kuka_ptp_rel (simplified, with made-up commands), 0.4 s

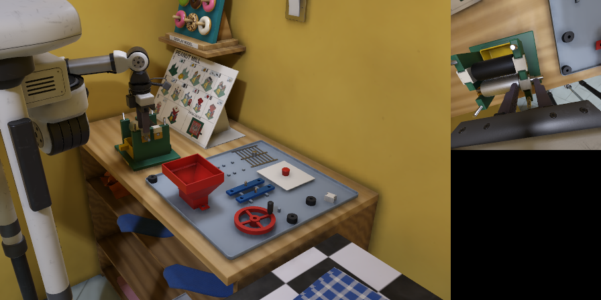R joints -93 93 83 122 84 94 -18, 585 217 133, 0 1 -100, -20 -98 -1, 32. Torso joints 626. Base. Camera -77 -887 693, 61 65 -46, 73 -68 1

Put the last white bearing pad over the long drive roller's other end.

PTP_REL {A1 6.33, A2 2.33, A3 -2.63, A4 -0.13, A5 -3.35, A6 0.95, A7 -1.57}
GRIP(35.2)
